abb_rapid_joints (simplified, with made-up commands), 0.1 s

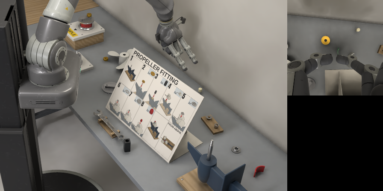R joints -63 37 -36 105 25 39 53, 558 335 186, 22 11 -97, 57 -82 4, 6, tips 0 -18 158, 30 124 157, 0 12 160, -30 125 157. Torso joints 823. Base. Camera 318 -1370 1308, 6 78 -62, 100 -3 5
MoveAbsJ [-63.0,37.0,-35.7,105.4,24.8,38.6,52.7], v10, fine, tool0;
g_MoveTo 6.5;
Set_thumb [0.0,-17.7,157.7];
Set_index [30.3,124.2,157.5];
Set_middle [0.0,12.0,160.0];
Set_ring [-30.3,124.6,157.1];
Set_torso [822.6];
Set_base [0.0,0.0,0.0];

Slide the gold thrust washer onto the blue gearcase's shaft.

MoveAbsJ [-63.0,37.0,-35.7,105.5,24.8,38.5,52.7], v10, fine, tool0;
g_MoveTo 0.0;
Set_thumb [0.0,-13.7,157.7];
Set_index [30.3,124.6,157.1];
Set_middle [0.0,7.0,160.0];
Set_ring [-30.3,125.0,156.8];
Set_base [0.2,0.0,0.0];
